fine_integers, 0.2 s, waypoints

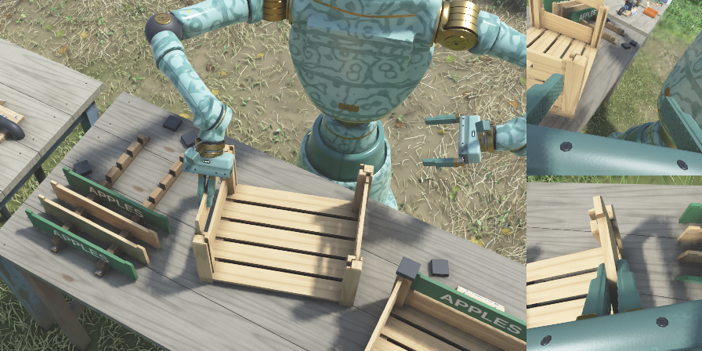R 618 -276 238, 59 3 -81, 5 -100 1, 9. L 343 220 271, 4 -95 -31, -99 -8 11, 110. Base. Camera 1394 84 1553, -55 -15 -82, -24 97 -2
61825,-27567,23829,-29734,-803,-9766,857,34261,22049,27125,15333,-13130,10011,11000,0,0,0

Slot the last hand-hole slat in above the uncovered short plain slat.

61882,-27573,19657,-29830,-857,-9731,0,34321,21969,27062,15315,-13136,9984,11000,6,-73,11
